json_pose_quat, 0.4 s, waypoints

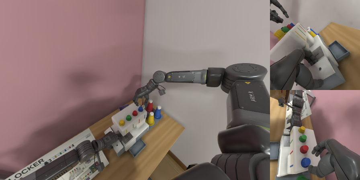R 447 -207 314, 0 0 -100, 25 97 0, 34, tips 14 22 124, 24 71 126, 6 71 125, -10 41 66, -21 39 60. L 340 10 109, 13 -21 -97, -37 90 -24, 48, tips 15 -10 125, 24 -73 125, 6 -73 125, -10 -43 56, -22 -42 51. Base. Camera 72 -29 780, 72 -26 -64, -33 -94 0
{"right": {"position": [0.447, -0.207, 0.314], "rotation": [0.001, -0.125, -0.992, 0.000], "gripper": 0.034, "thumb": [0.014, 0.022, 0.124], "index": [0.024, 0.071, 0.126], "middle": [0.006, 0.071, 0.125], "ring": [-0.010, 0.041, 0.066], "little": [-0.021, 0.039, 0.060]}, "left": {"position": [0.340, 0.010, 0.109], "rotation": [0.043, -0.197, 0.973, -0.114], "gripper": 0.048, "thumb": [0.015, -0.010, 0.125], "index": [0.024, -0.073, 0.125], "middle": [0.006, -0.073, 0.125], "ring": [-0.010, -0.043, 0.056], "little": [-0.022, -0.042, 0.051]}, "base": [0.000, 0.000, 0.000]}

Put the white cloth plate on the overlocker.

{"right": {"thumb": [0.015, 0.022, 0.124], "little": [-0.021, 0.039, 0.059]}, "left": {"position": [0.339, 0.010, 0.110], "gripper": 0.054, "thumb": [0.015, -0.006, 0.124], "index": [0.024, -0.076, 0.125], "middle": [0.005, -0.077, 0.126], "ring": [-0.011, -0.042, 0.056], "little": [-0.022, -0.041, 0.052]}}
